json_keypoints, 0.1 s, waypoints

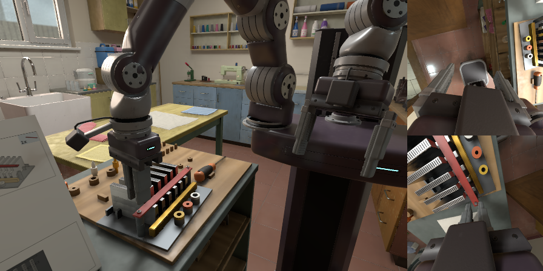R 401 -352 116, 0 0 -100, 22 98 0, 16. L 289 -39 214, 27 -11 -96, -40 -92 0, 94. Base. Camera 678 -71 365, -84 -43 -33, -46 89 1
{"right": {"points": [400.9, -351.4, 235.5, 397.0, -369.2, 115.6, 404.8, -333.8, 115.5]}, "left": {"points": [256.6, -25.7, 328.6, 266.4, -91.5, 213.6, 311.7, 13.1, 214.1]}, "base": [0.0, 0.0, 0.000]}

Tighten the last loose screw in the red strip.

{"right": {"points": [369.8, -356.2, 265.5, 368.5, -374.4, 145.5, 370.7, -338.2, 145.5]}, "left": {"points": [256.3, -26.0, 329.1, 265.8, -91.5, 214.0, 310.8, 13.3, 214.5]}, "base": [0.9, -0.3, -0.001]}
